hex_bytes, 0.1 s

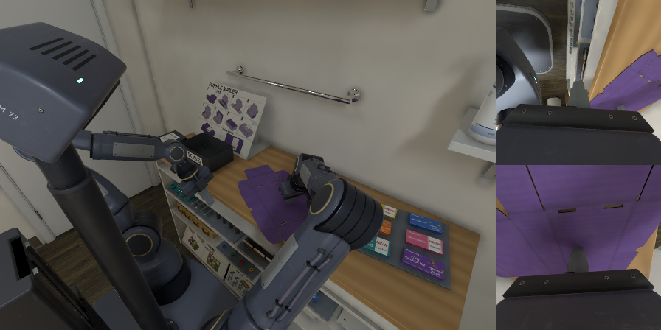R 134 623 652, -14 93 35, -93 0 -36, 0. L -153 596 626, 39 92 -4, 65 -24 72, 0. Base. Camera 1433, -2 58 82, 100 3 0

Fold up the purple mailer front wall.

800800800800800800FFA800800800800800800FEF800800800
